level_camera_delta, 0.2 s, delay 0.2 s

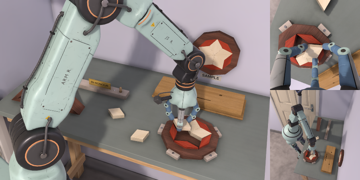R 161 685 752, 0 100 0, 19 -1 98, 48, tips 0 -32 147, 28 16 147, -28 16 147. Base. Camera 1621, 1 59 80, 100 -1 0

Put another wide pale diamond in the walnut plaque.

R501502498500501500485t500505499i492496498m507496498 B500500500
